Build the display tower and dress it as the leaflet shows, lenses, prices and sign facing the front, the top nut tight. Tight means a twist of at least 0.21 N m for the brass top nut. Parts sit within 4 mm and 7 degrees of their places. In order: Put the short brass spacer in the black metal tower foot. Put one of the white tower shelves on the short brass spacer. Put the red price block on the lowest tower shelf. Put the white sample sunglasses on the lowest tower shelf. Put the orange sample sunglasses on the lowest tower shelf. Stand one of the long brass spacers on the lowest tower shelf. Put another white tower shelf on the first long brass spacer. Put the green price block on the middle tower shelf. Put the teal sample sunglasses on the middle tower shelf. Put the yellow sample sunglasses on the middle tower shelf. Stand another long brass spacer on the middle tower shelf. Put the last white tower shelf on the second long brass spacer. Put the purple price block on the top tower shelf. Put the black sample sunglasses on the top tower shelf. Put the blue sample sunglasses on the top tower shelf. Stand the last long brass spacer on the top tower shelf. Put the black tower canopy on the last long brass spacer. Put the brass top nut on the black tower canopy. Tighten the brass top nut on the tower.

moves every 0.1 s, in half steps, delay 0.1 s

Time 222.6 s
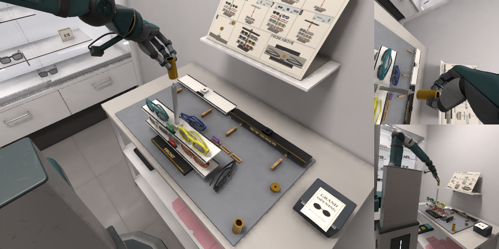C546 R482577388556582493512500599019t515528625i522562625m504563625e396498304

R502500499
hold
hold
R500502500501504504500
R503508501501508510500
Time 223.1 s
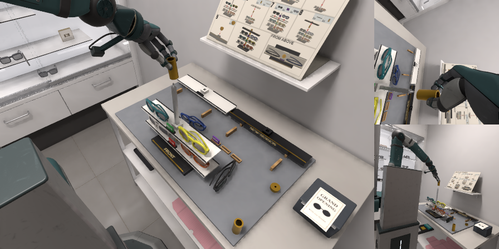C546 R482577388556583493512500599019t515528625i522562625m504563625e396498304

R503510501501510510500
R503510503503508510500
R501520502502506506500
R500530500
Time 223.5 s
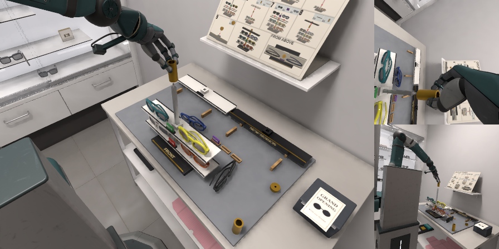C546 R483580388549587491519499598019t515528625i522562625m504563625e398498306

R500538500
R500542500
R500556500
R500572500
